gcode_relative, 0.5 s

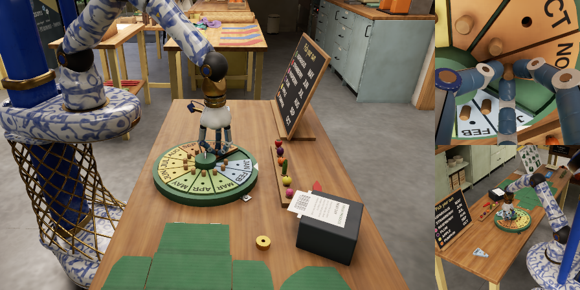R 577 -92 46, 2 4 -100, 76 65 4, 10, tips 0 -13 146, 13 7 146, -10 5 146. Base. Camera 824 -860 527, -26 83 -50, 95 30 0

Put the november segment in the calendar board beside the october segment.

G91 G1 X-4.1 Y10.6 Z21.3 A0.0 B0.0 C0.0 S16.0
M100 (thumb) 0.0 -2.2 0.4
M100 (index) 2.1 1.6 0.3
M100 (middle) -4.3 2.7 0.4
